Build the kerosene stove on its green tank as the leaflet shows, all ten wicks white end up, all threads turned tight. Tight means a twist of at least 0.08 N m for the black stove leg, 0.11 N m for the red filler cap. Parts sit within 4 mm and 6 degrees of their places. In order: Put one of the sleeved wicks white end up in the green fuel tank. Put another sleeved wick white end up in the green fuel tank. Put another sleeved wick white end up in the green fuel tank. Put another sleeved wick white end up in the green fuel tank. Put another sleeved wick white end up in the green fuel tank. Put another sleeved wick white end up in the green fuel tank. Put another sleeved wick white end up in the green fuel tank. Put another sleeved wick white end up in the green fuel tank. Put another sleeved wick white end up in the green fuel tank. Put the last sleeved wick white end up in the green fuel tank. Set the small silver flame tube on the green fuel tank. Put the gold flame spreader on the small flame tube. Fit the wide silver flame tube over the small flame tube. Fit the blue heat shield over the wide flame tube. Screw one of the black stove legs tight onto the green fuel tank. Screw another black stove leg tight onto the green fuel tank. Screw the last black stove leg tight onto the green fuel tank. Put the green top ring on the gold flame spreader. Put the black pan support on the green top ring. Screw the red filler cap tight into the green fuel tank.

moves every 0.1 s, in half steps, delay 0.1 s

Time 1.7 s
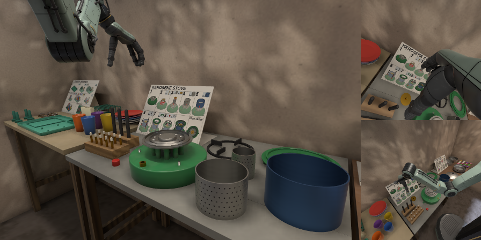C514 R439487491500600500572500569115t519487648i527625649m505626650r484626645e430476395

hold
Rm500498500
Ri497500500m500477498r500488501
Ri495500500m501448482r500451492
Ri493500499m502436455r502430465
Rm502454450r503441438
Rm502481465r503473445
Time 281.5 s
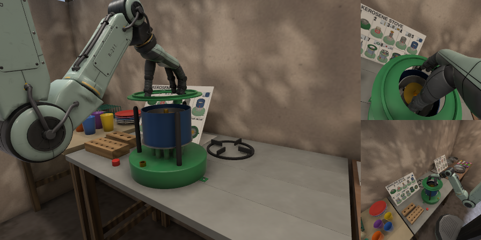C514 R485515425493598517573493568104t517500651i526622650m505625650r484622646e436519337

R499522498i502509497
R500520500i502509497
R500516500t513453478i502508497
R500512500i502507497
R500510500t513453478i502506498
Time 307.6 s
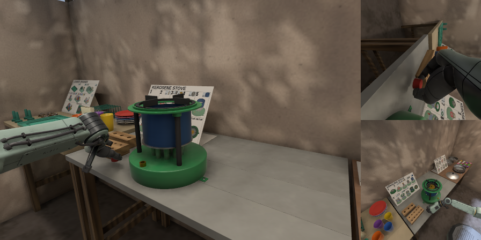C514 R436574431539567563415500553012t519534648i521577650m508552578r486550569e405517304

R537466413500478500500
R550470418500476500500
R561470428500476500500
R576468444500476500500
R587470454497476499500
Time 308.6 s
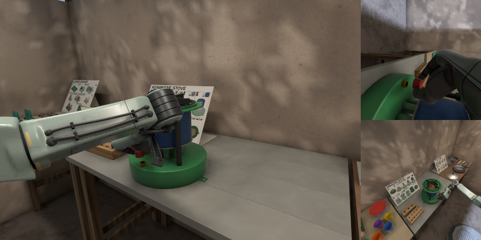C514 R467556399511566574401499515012t519534648i521577650m508553576r486551567e424513304

hold
R500500500
hold
hold
R501498502496500502500
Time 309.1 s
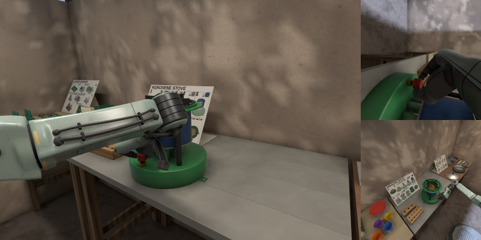C514 R469559398510567573401500514012t519534648i521577650m508553576r486551567e425513305

R501498502492500501500
R501498502490500502500
R501498502490500502500
hold
R500500500498500501500
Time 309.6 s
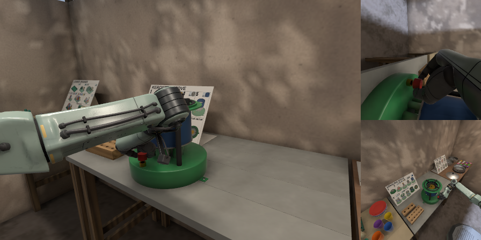C514 R469559398509571569401499514012t519534648i521577650m508553576r486551567e426512307

hold
hold
R499510498
R497518499
R497518499
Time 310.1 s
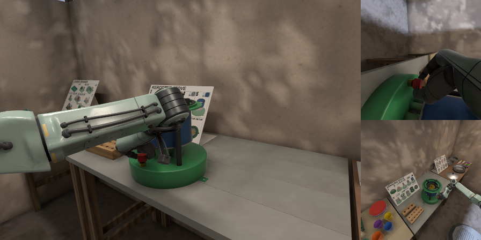C514 R469560398509573568401499514012t519534648i521577650m508553576r486551567e427512307

R498514501
R500512500
R500510500
Rt503514496m500501500r500501500
hold
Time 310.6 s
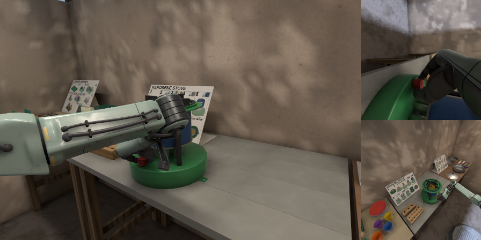C514 R469563398509572568401499514012t518534648i521577649m508553576r486551567e427512307

hold
R497504499498514501500
R496504500498530501500
R494504501500534500500
R494504501500534500500
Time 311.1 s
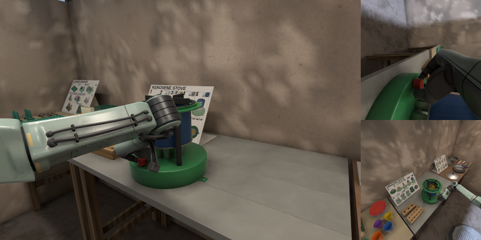C514 R469563398518573566404499528012t518534648i521577649m508554576r486552567e423514304

R494504501500536500500
R494504501500536500500t505514497
R494504501500534500500
R494504502499534498500
R494504502499534498500
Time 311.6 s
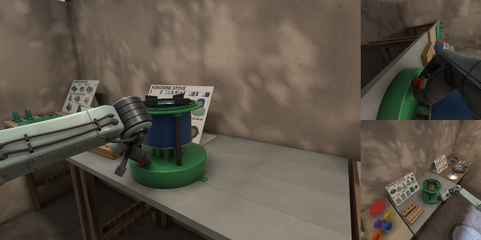C514 R469563398538573556418499557013t518534648i521577649m508554576r486552567e411517296

R494504502502536499500
R494504502502536499500
R494504502500534500500
R494504502500534500500
R495504504500534500500
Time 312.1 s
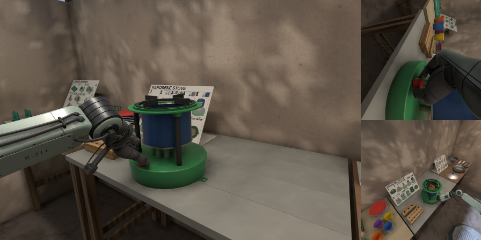C514 R469563399555573541441499581013t519534648i521577649m508554576r486552567e401519290

R495504504500534500500
R495504504500536500500
R495504504500536500500
R497504503502532499500
R497504503502518499500
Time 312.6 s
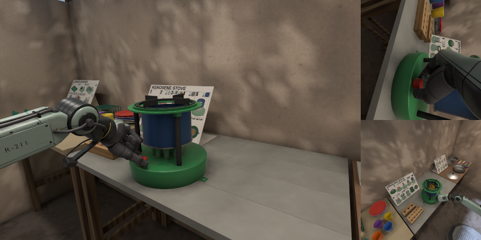C514 R469563399565573521470499596013t519534648i521577649m508554576r486552567e398519287

R498502501500506500500
hold
R498504501
R496502502t503511498i501491498
R495502509499498498500t501504499i500497499
R491500515500494496500t500500499i500501500
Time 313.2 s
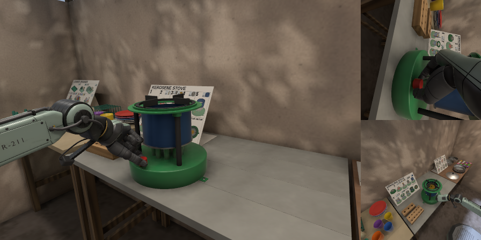C514 R469563399566573517476499597013t519533648i521577649m508554576r486552567e398519287

R483500512500492496500t501501499
R475500508502492495500t501503499i500503500
R473500509502494495500i500502500
R479500507502494495500t501506499i499503500
R502498473503492497500t501508499
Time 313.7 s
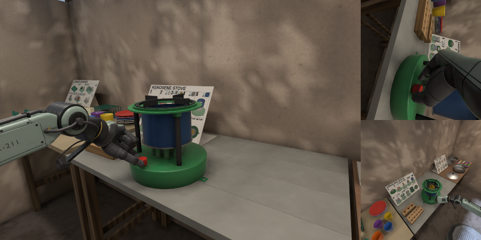C514 R464563401569570521470501595023t518524649i521578649m508554576r486552567e397519285

R522498439503492497500t501509499
R521498448503494497500t501504500i500501500m500499503r500499502
R510498478501494497500t500499500i500499500m500499506r500498505
R510500504499494498500m500499506r500498505
R513502516500494500500i500492499
